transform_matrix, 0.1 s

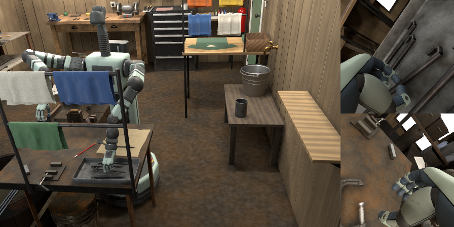R 426 -263 885, -1 0 -100, 100 -1 -1, 39, tips 12 13 104, 18 65 105, 3 65 105, -11 65 102. L 644 226 729, -1 0 -100, -100 -9 1, 0, tips 15 -30 90, 15 -48 91, 6 -37 55, -8 -34 49. Base. Camera 1741 892 1724, -85 -24 -47, -25 97 -4
right matrix: 0.005 1.000 -0.009 0.426 1.000 -0.005 0.001 -0.263 0.001 -0.009 -1.000 0.885; gripper: 0.039; thumb: 0.012 0.013 0.104; index: 0.018 0.065 0.105; middle: 0.003 0.065 0.105; ring: -0.011 0.065 0.102
left matrix: 0.088 -0.996 -0.009 0.644 -0.996 -0.088 0.005 0.226 -0.006 0.008 -1.000 0.729; gripper: 0.000; thumb: 0.015 -0.030 0.090; index: 0.015 -0.048 0.091; middle: 0.006 -0.037 0.055; ring: -0.008 -0.034 0.049
base: 0.000 0.000 0.000

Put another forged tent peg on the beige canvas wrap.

right gripper: 0.040; ring: -0.011 0.066 0.102
left matrix: 0.089 -0.996 -0.008 0.645 -0.996 -0.089 0.005 0.227 -0.005 0.007 -1.000 0.740; thumb: 0.015 -0.032 0.088; index: 0.015 -0.045 0.090; middle: 0.006 -0.038 0.054; ring: -0.008 -0.035 0.049
